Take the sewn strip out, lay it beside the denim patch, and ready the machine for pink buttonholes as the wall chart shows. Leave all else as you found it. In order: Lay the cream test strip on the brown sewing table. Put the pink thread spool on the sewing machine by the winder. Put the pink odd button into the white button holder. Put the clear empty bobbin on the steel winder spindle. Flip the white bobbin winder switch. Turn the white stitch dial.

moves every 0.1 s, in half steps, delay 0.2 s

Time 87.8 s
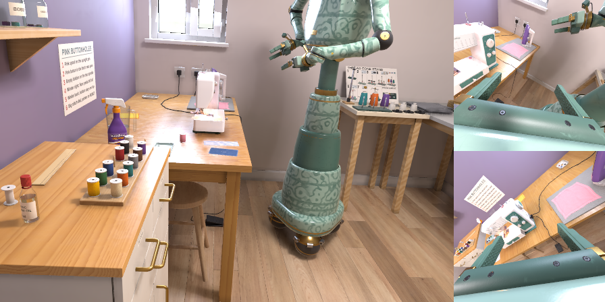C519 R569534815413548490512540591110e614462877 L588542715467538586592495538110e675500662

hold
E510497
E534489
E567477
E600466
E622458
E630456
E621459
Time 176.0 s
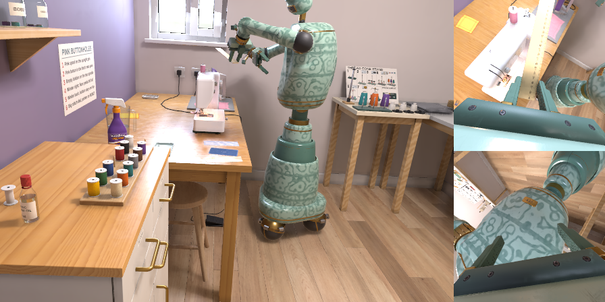C519 R562553812552563442495570571110e572534903 L510538716478579558594500535033e581508646

R384484525521482587500
R393472524521486576500
R404462524520488567500e483456494
R417458522521488559500e485462494
R432456517518490549500e489466496
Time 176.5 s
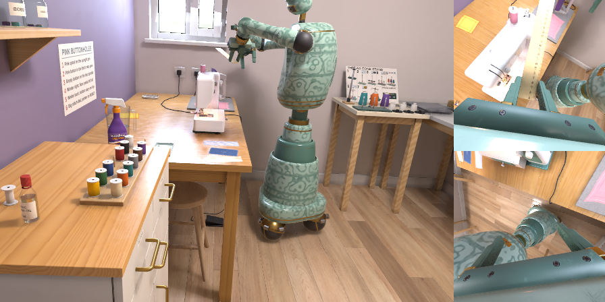C519 R532549818499592460442532575110e565519902 L510538716478579558594500535033e582508646

R446460514515492540500e493470497
R460466511510494529500e496480499
R474478507507496520500
R486486503505500510500
hold
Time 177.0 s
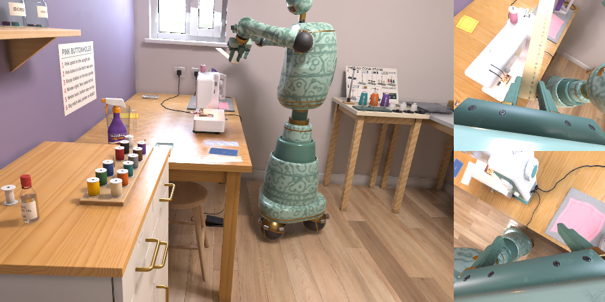C519 R519540821471591470431502572110e562512901 L510538716478579558594500535033e581508646

R500498500499500502500
hold
hold
hold
R495502492500500500493 L522502465502490488500
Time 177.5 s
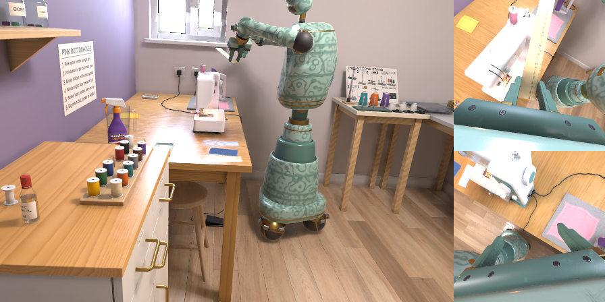C519 R518539821469590471431500572110e562512901 L510538716478579558594500535033e581508646

R485506484500500500485 L541506430507480477500
R482506478 L549508414509476471500
R482506480500500500493 L552508413507476471500
R481506482 L551508416505476470500
R480506484500500500493 L551508416506476468500
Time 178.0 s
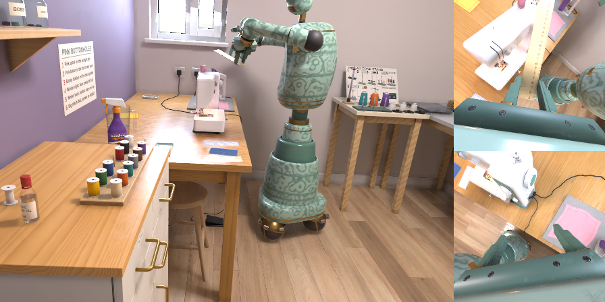C519 R515540817469591471431500572088e559512897 L519539700483579559585481549033e596505645

R481504482 L549508414507476469500
R482504480500500500492 L549510414507476471500e544490504
R482506480 L551508416507476471500
R479506482500502500493 L551508416507476471500
R479506482 L549508416506476468500
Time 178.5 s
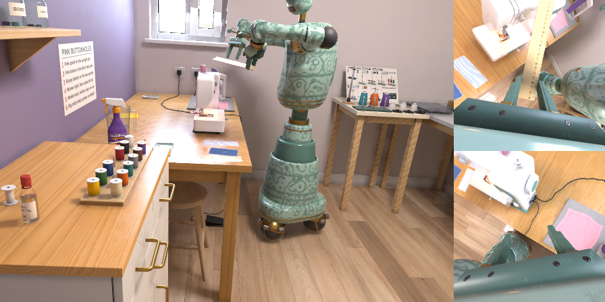C519 R509542813470591471431500572073e554513892 L532541678491579561564457564033e609501645

R481504482500500500493 L549508416506476468500
R481506482 L547508419507476471500
R481506482499500502492 L547508426507476471500
R481506482 L541508441505476470500
R481506482500500500493 L533508459505476470500e494496500
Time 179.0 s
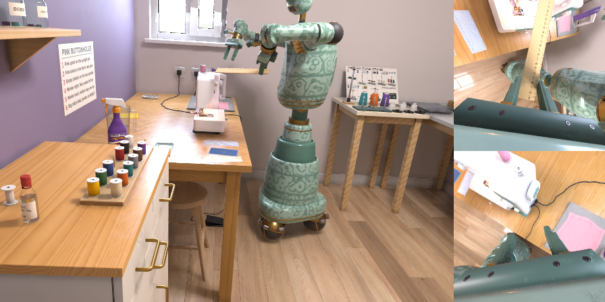C519 R504544808470591471431500572051e550513887 L545543657498576565535439571033e613496647

R481506482 L526510478507476469500
R480504480500500500493 L521510491507476469500
R479504482 L516508504507476471500
R481504482499500502492 L512508513506476472500
R483506483 L510508525507478471500
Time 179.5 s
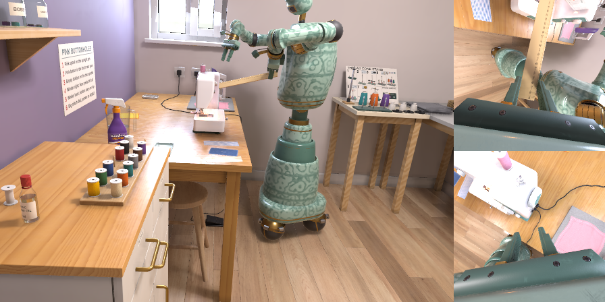C519 R499545803470591471431501572037e547514881 L552546651503571570500430571033e612495647

R481506482500500500493 L508508531507478471500
R481506482 L503508537507476471500
R482504480500500500493 L502508541506476472500
R481504482 L500508547506476472500
R481504482499500502494 L498508551507476471500e513510500
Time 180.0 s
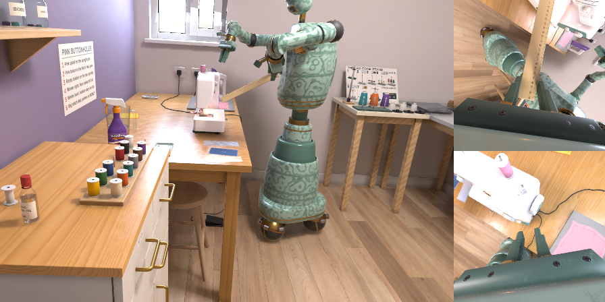C519 R494547798470591471431501572015e544514876 L553548660506566575467430563033e614495647

R481506482 L498506551507476471500
R482506480500500500492 L498506551506476472500
R481506482 L498508551506474472500
R481504482 L498508551507476471500
R489502489 L498508551507476471500
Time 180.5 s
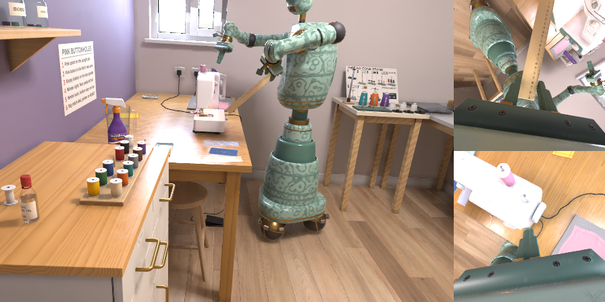C519 R488549793470591471431501572000e541514870 L552551673504559580437439548033e616496647

L496508550507476471500
L496508550506474472500
L497508552506474472500
R500500500 L498508551506476472500
L496510550507476471500
